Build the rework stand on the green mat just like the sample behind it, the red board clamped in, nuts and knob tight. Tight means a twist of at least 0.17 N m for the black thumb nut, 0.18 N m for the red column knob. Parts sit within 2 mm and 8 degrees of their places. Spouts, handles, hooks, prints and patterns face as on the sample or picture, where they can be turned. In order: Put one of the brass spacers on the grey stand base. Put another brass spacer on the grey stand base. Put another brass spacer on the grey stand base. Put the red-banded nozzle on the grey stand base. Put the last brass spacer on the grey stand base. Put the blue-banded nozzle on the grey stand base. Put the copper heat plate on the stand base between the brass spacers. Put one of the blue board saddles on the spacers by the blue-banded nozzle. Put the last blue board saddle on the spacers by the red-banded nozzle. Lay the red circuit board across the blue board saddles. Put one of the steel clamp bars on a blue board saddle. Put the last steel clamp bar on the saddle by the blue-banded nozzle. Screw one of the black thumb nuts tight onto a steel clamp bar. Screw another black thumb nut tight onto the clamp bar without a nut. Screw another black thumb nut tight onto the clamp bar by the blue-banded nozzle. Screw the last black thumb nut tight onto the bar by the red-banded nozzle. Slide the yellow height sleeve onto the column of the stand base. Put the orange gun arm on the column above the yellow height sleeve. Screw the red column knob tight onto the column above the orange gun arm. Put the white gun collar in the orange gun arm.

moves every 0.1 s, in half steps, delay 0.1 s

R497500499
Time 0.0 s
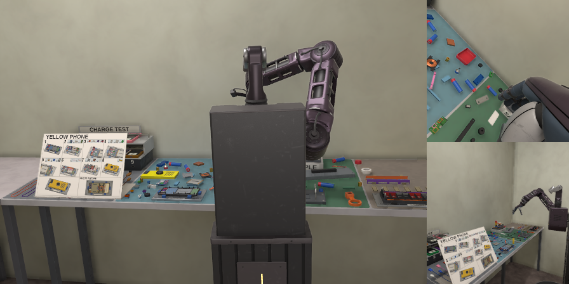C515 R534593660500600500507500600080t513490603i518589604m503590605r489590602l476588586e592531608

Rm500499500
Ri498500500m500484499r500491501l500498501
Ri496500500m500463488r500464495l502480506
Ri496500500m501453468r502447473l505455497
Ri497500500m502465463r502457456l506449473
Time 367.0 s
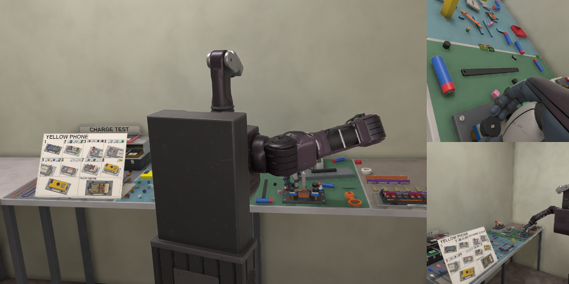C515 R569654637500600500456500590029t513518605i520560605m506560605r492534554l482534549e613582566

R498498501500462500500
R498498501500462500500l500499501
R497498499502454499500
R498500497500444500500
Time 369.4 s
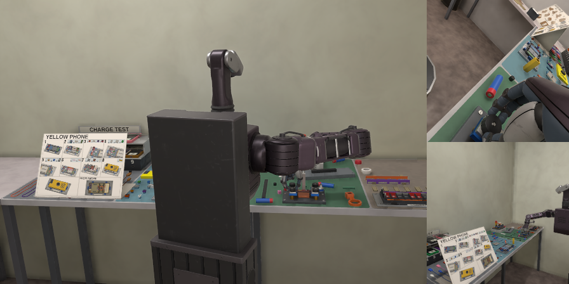C515 R569654637500600500401500513017t511525604i521555605m505554604r492534552l483533548e608594575

R498498501500512500500m500493498r500500498l500500498
R498498501t505517495m500492498r500500498l500500498
Rm500492497r500500498
Rr500500498l500500498
R498498501502502499500r500501498l500501498
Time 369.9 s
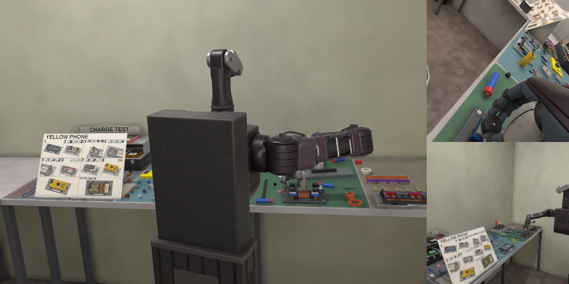C515 R569654637500600500402500518017t511525604i520555605m506554605r492534550l482533545e609594574

R498498501502516499500
R498498501500530500500
R500498500500538500500
R499498498500538500500t506518494i498490497r499501499l500501500
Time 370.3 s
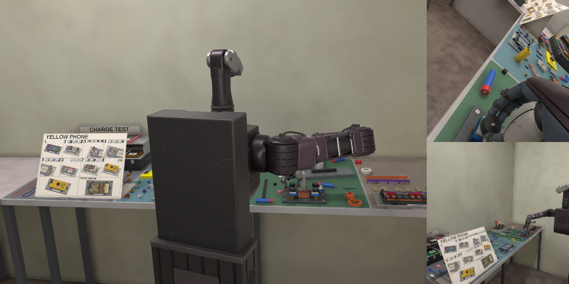C515 R569654637500600500405500531017t511525604i520555605m506554605r492535548l482534543e611592571

R499498498500540500500
R499498498500540500500e510476483
R499498498502538499500t509517495r500501499l500501499
R499498498502536499500
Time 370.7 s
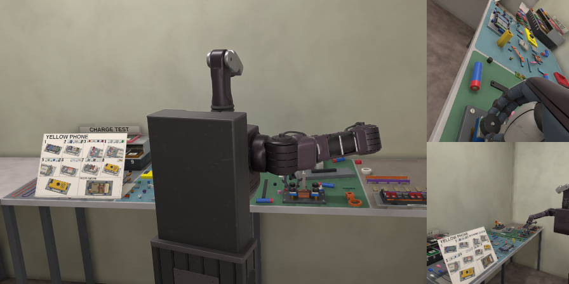C515 R569654637500600500418500557016t508526604i521555605m506553604r491536547l482535543e613588567

R499498498500522500500t512516495i498489497
hold
Rt512515495m499496498
Rt512514495m499497499
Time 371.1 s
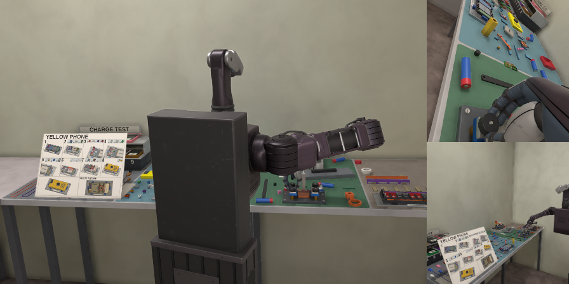C515 R569654638500600501426500567014t509526604i521555606m505551604r491536547l482535542e613586567

R495498496499504498500t511513496m500498500
R492500496499516498500t511512496
R491500494500530500500m500499500
R491500494498536501500t510511497i497490497
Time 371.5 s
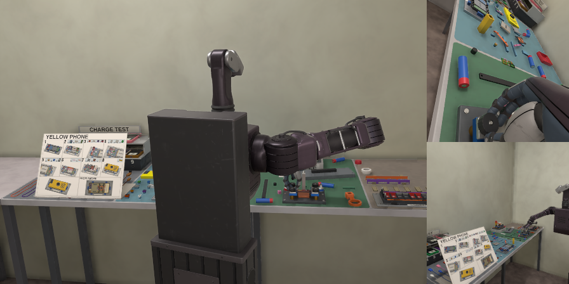C515 R569654637501600501434500575014t509526604i521555606m505551604r491536547l482535542e613583567

R494498495498538501500i497491497e499480498
R493500497500538500500e501492497
R494500499500536500500t509514496
R494500499500524500500t510515495i498491497m500496498
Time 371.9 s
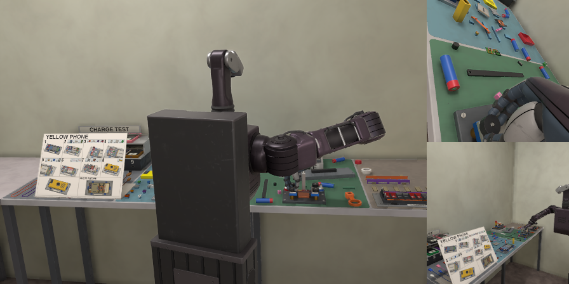C515 R569654637500600501456499590017t509524604i520554605m505553605r491536547l482535542e613581566

Rt511516495
Rt512516495i498491497
R497498499t513518494i498490497m500495498
Rt513519494
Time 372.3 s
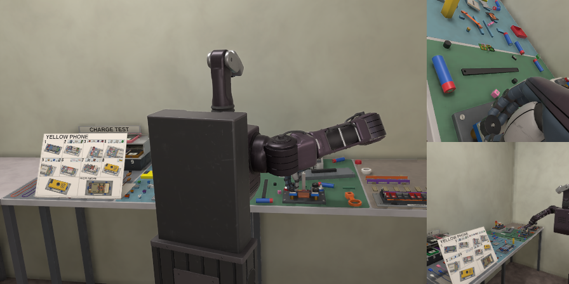C515 R569654637500600501459499591017t509524604i520554605m505553604r491536547l482535542e613582566

R497500499499502498500
Ri498489496
R496498501
Rt509514496i498492498m500496499
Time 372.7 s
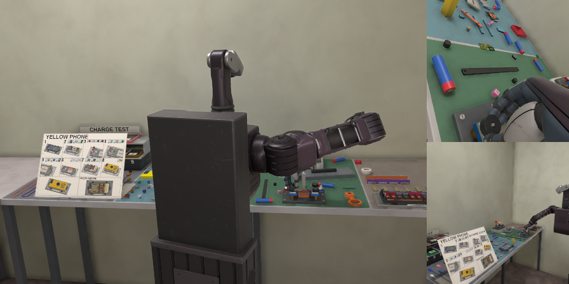C515 R569654637500600500460500592017t514524605i520554605m505553604r491536547l482535542e613582566

Rt499505499i499498500m500498500
Rt495500499i500502500m500501500
Rt496497500i500504500m500503500
Rt498496500i500505500m500505500
Rt499497500m500504500
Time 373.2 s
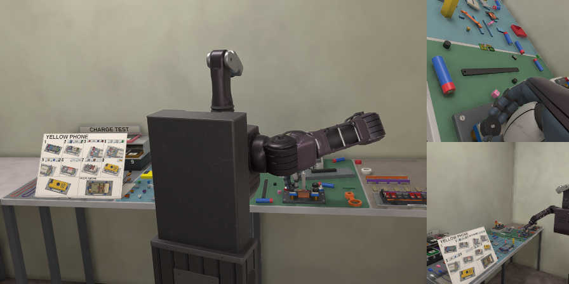C515 R569654637500600500460500592024t510520605i520558605m505556605r491536547l482535542e613582566

Rm500502500
R499500498t501499500m500501500r500500501l500499501
Rt502500500m500501500r500498505l500499503
Rr500499504l501498506
Rt502500500r500499506
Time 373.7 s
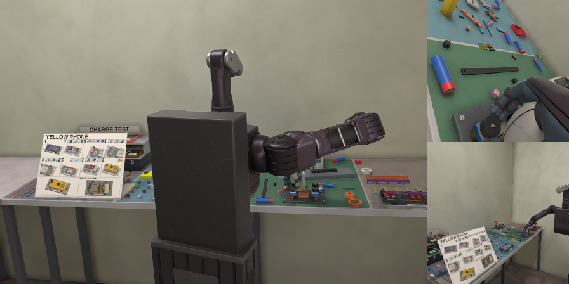C515 R569654637500600500460500592028t511519605i520560606m505559605r492535549l481534544e613582566

Rm501501501r500499504l500500502
Rr500499504l500500501
Rm500501500r500500502l500500501
Rr500500501
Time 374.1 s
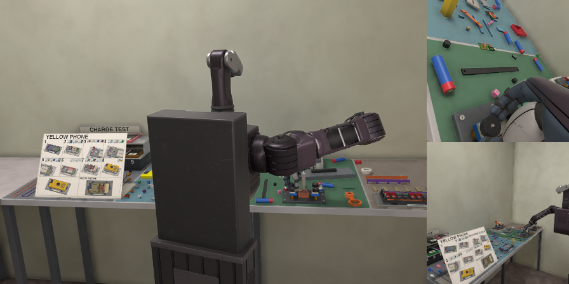C515 R569654637500600500460500592029t513519605i520560606m505560605r492534555l482533549e613582566

Rl500500501
hold
R497500499500496500500
R497500499500482500500
R497500499500468500500
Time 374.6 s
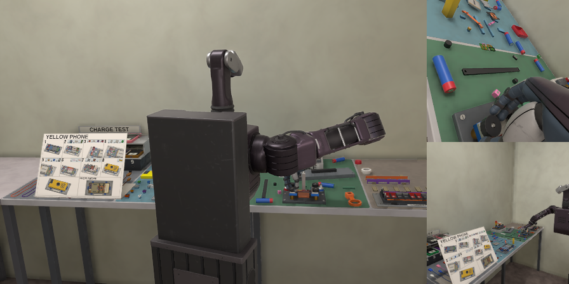C515 R569654637500600500455500589029t513519605i520560606m505560605r492534555l482533549e613581567

R498498501500462500500
R498498501500460500500
R497500499500454500500
R496500498500446500500
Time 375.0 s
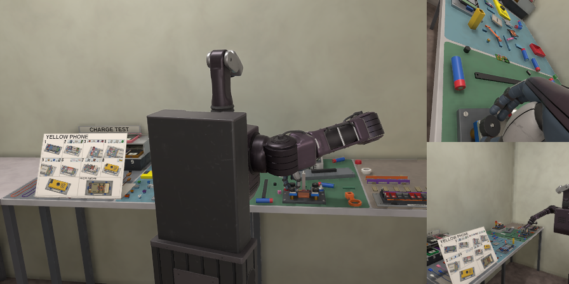C515 R569654637500600500431500572029t513519605i520560606m505560605r492534555l482533549e613584567

R497498499500442500500
R497498499502440499500
R497500499502440499500e485524525
R497500499500440500500
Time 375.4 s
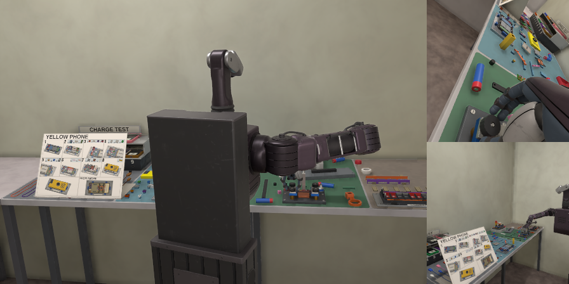C515 R569654637500600501407500537029t513519605i520560606m505560605r492534555l482533549e611592571

R497498499500440500500
R497500499499444498500
R497500499501466497500
hold
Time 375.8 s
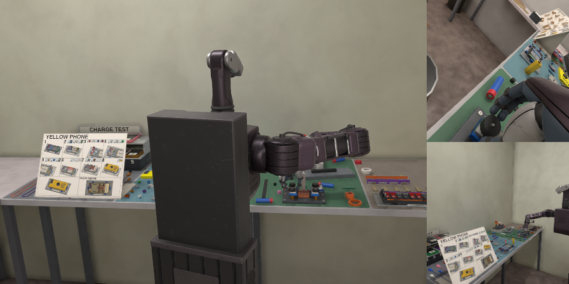C515 R568654637500600500400500502029t513519605i520560606m505560605r492534555l482533549e606595577

R499498498500498500500
hold
hold
hold
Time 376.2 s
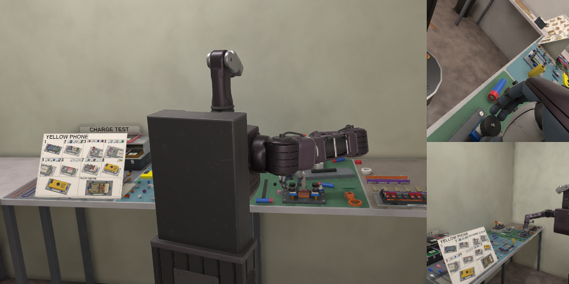C515 R569654637500600500400500501029t513519605i520560606m505560605r492534555l482533549e606595578

hold
Rt500506500i500494500m500496500l501499501
R500498500
Ri500494500m500496500
Rt500499500i500499500m500496501
Rt500501499i500497499m500498500
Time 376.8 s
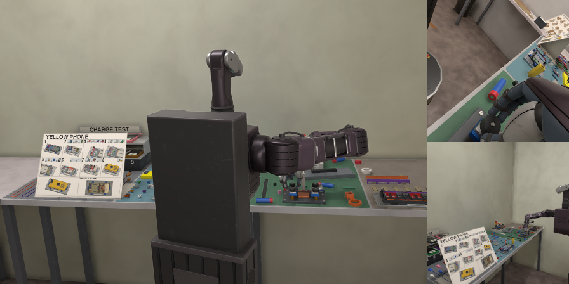C515 R569654637500600500400500501021t513523605i520556606m505556605r492534555l482532550e606595578

Rt500508498i499494498m500498499l500500499
Rt501515496i499491497m500496497r500500498l500500498
Rt502519494i498489497m500493497
Rt501512497i499492498m500496499r500500497l501500498
Rm500497499l501500498
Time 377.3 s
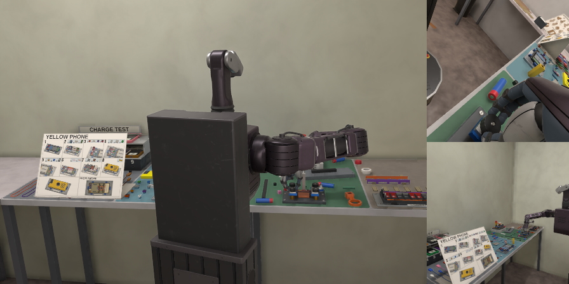C515 R569654637500600500400500501018t513524604i520555606m505554605r492534553l483533548e606595578

R497498499502502499500i499491498r500500498
R497498499502506499500r500500498l500500498
R497500499500510500500
R497500499500514500500r500500498l500500498
R497498499500518500500e510490486
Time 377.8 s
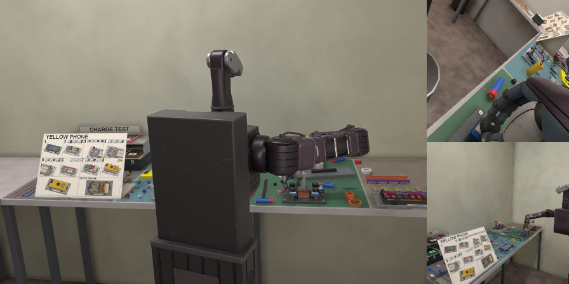C515 R569654637500600500400500506018t512524604i521555606m505554605r492533551l482533546e607595576

R497498499500520500500r500500498l500501498
R498498501500516500500
Rt504512497r500501498
Rt504514496i498491497m500496498l500501499
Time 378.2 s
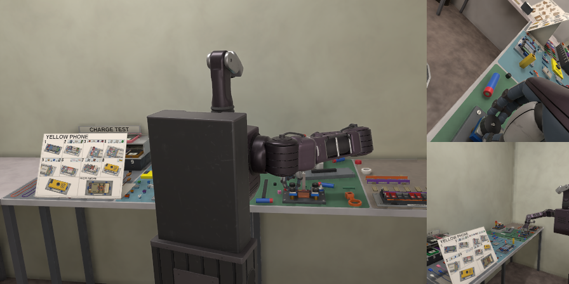C515 R569654637500600500402500518017t511524604i521555606m505554605r492533549l482533544e609593574

Rt505516495i498490497m500495498
Rt505518494i497489496m500494498r500501499
R497500499500508500500l500501500
R499500498500524500500r499501500
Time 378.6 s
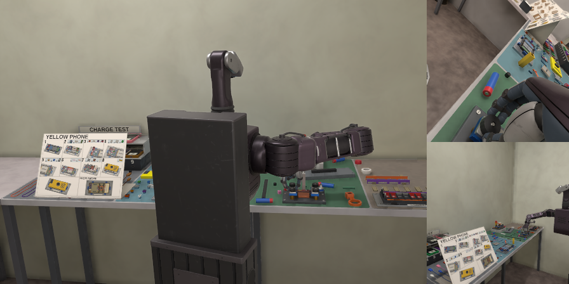C515 R569654637500600500402500520017t511525604i520555606m505554604r492535547l482535543e609593574

R499498498500534500500r499501500
R499498498500538500500
R499500498500538500500t508517495e512480479
R500498500502538499500
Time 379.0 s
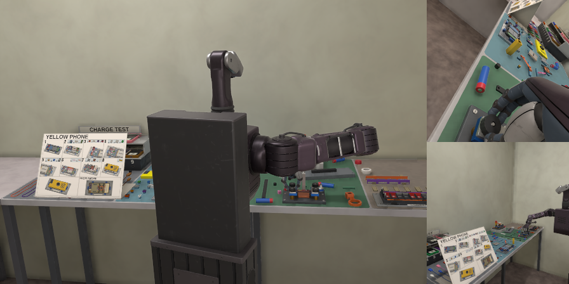C515 R569654637500600500410500545016t509525604i520555605m505554605r491536547l482535543e612591570

R500498500502538499500
R499498498500540500500
R497498499500530500500t511516495i498488496
R496500498500516500500
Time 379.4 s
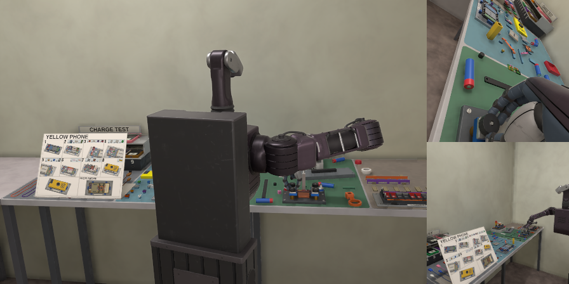C515 R569654638500600501425500566014t509527604i520555605m505552604r491536547l482535543e613586567

Rt512514495m500498499
Rm499500500
hold
R494498495499508498500t511513496
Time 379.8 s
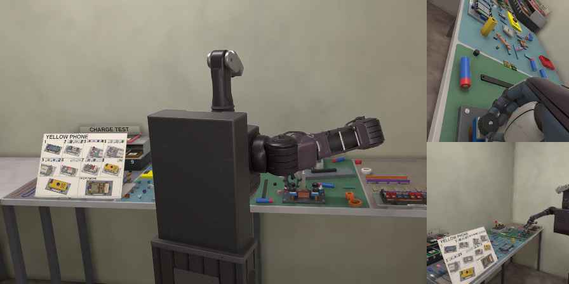C515 R569654638500600501426499568014t509527604i521555605m504552604r491536547l482535543e613586567

R494498495499522498500t512514495
R492500496498534501500t512515495i497487496
R491500494498538501500t512514495m501498498
R491498494500538500500e501488497
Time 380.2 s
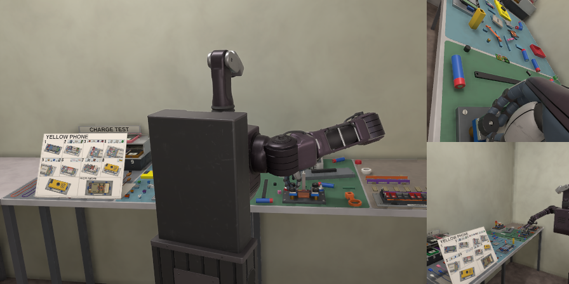C515 R569654637500600501442500581013t507527603i520555605m504552604r491536547l482535543e612580567

R492498496499538498500e506512491
R494498499500530500500t513517494m500496499e508520490
R494498499500516500500
hold
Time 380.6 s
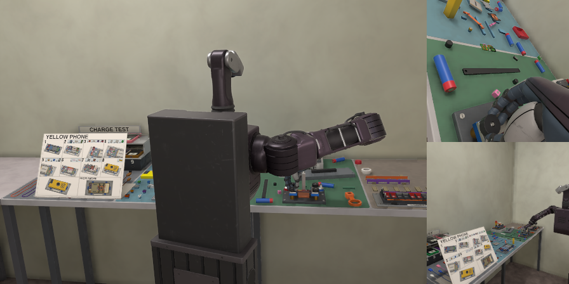C515 R569654637500600501459499591016t509525604i520555605m505553604r491536547l482535543e613582566

hold
Rt510513496i498491497m500496498
Rt504505499i499497499m500499499
Rt500499500i500501500m500501500
Rt501497500i500503500m500503500
Rt501495500i500505500m500505500
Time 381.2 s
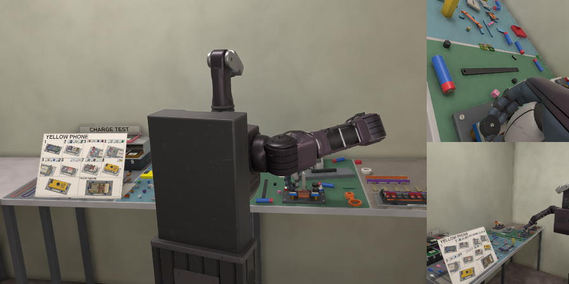C515 R569654637500600501459499591020t507523604i520556605m505554604r491536547l482535543e613582566

R497500499t504492500i500507500m500509501r500500501l501498502
Rt504493500i500505500m500506501r500499505l500499502
Rt503497501l500499505
Rr500499502l500500503
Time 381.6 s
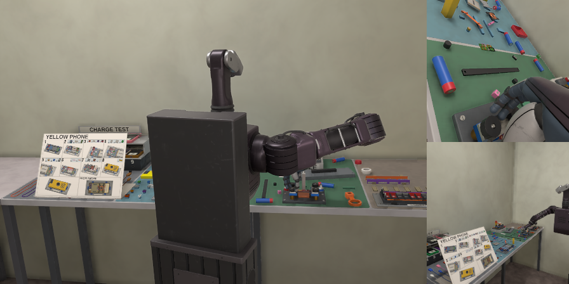C515 R569654637500600500460500591034t511515604i520562605m505562605r491535551l482534546e613582566

Rr500500502
Rt501500500l500500501
Rt501500500r500500503
Rr500500502l500500501
Rl501500501
Rr500500501
hold
Rl500499501
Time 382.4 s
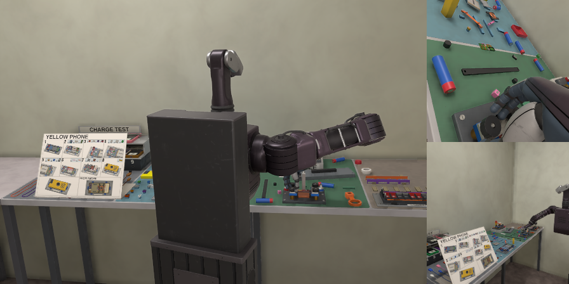C515 R569654637500600500460500591034t512516605i520563605m505562605r491534555l482534549e613582566

R497500499500496500500t500501500
R497500499500476500500t501506499i499497500m500498500
R499500498499452498500t500503500i500497500e498500504
R498498501499440498500t500506499i500496500m500498500e503532498
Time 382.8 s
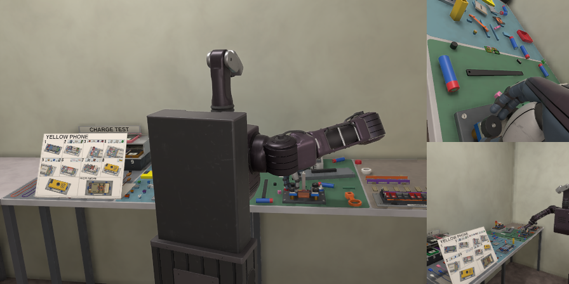C515 R569654637501600500445501583028t513519604i520560605m505560605r491534555l482533550e613582567

R498498501500436500500t500499500i500499500
R497498499501434502500
R496498498501434502500i500501500m500500501
R496500498500432500500
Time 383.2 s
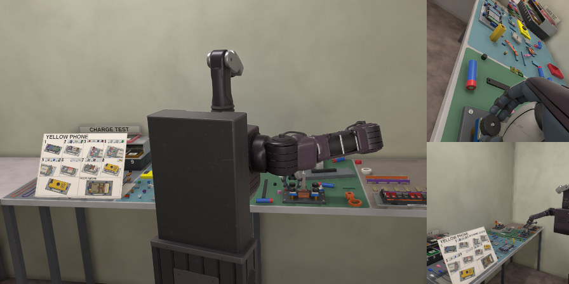C515 R569654637500600500413500549028t513519604i520559605m505560605r491534555l482533550e612592568

R497500499502434499500e477520540
R497498499502434499500
R497498499502434499500e468504549
R497500499499434498500
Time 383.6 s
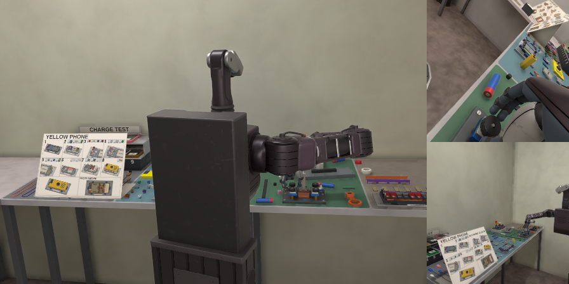C515 R569654637500600501400500503029t513519604i520560605m505560606r491534555l482533550e607595577

R498500501499438498500e461492549
R497500499500460500500
R497496499502484499500
R499498498
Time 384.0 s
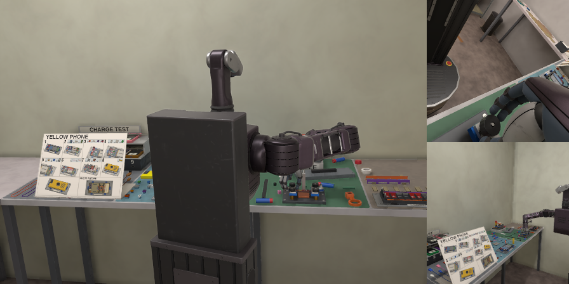C515 R568654637500600501404500473029t513519604i520560605m505560606r491534555l482533550e601594583

hold
Rt500504500i500495500m500494500
Re498490504
R499500498t500504500i500495500m500494499
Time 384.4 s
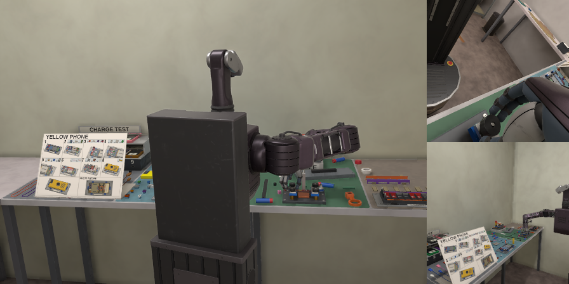C515 R569654637500600501404500473022t513521604i520557606m505556606r491534555l482533550e601593584

R499500498t500504500i500499499m500499499
Rt500501500
R500500500499502498500t500506499i499495499m500496499
R499498498499508498500t501513496i499491498m500491497r500500498l501501498e503488498
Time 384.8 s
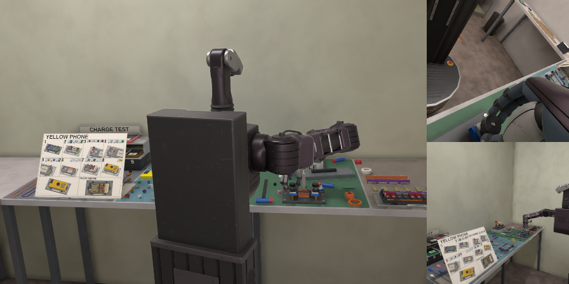C515 R569654637500600501404500474020t513523604i520556605m505555605r491534555l482533550e601593584

R497498499500514500500t502519494i498488497m500488496e507486493
R499498498501516502500r500500498
R499498498500518500500t503519494i498489497r500500498l500500498
R499498498500518500500r500500498
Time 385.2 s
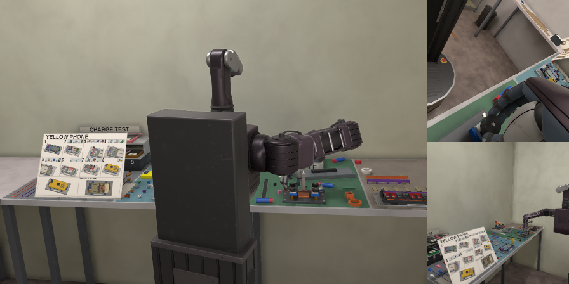C515 R569654637500600500401500485017t511524604i520554605m506553605r491534553l482534547e603591582

R500498500500512500500i499489497r500500498l500500498
hold
Rt506517494r500500498l500501498
Rt506516495i498490497r500500498
R499500498500502500500t506515495i498491497m499490496r500501498l500501498
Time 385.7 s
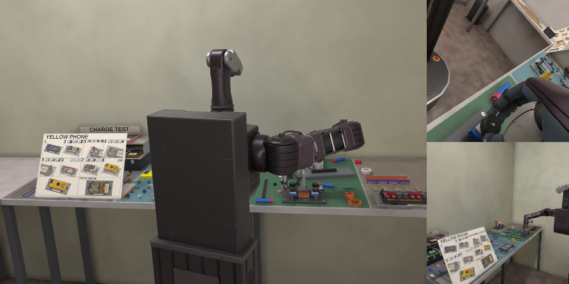C515 R569654637500600500401500490017t511524604i521554605m506554606r492534550l482534545e604591581

R499500498500516500500t506514495m499491496r500501498
R499498498502530499500
R499498498502536499500r500501498
R499498498500538500500t507517494i498490497m499490496l500500499e519484475
